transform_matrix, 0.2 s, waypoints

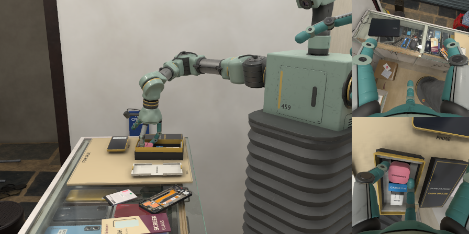R 337 -501 56, 1 -12 -99, -86 -50 5, 104, tips 0 -57 150, 98 56 127, -9 6 148. L 475 296 471, 68 -34 -65, -4 -90 43, 142, tips 0 82 147, 71 -41 147, -71 -41 147. Base. Camera 1065 596 552, -59 -75 -29, -78 62 0
right matrix: 0.507 -0.862 0.008 0.337 -0.855 -0.505 -0.117 -0.501 0.105 0.053 -0.993 0.056; gripper: 0.104; thumb: 0.000 -0.057 0.150; index: 0.098 0.056 0.127; middle: -0.009 0.006 0.148
left matrix: 0.730 -0.040 0.682 0.475 0.269 -0.901 -0.341 0.296 0.628 0.432 -0.647 0.471; gripper: 0.142; thumb: 0.000 0.082 0.147; index: 0.071 -0.041 0.147; middle: -0.071 -0.041 0.147
base: 0.000 0.000 0.000

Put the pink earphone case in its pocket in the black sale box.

right matrix: 0.507 -0.862 0.013 0.337 -0.858 -0.506 -0.088 -0.499 0.083 0.033 -0.996 0.050; gripper: 0.089; thumb: 0.000 -0.053 0.151; index: 0.097 0.057 0.127; middle: -0.006 0.001 0.146
left matrix: 0.729 -0.041 0.683 0.476 0.269 -0.901 -0.341 0.297 0.629 0.432 -0.646 0.471
base: 0.000 0.000 0.001
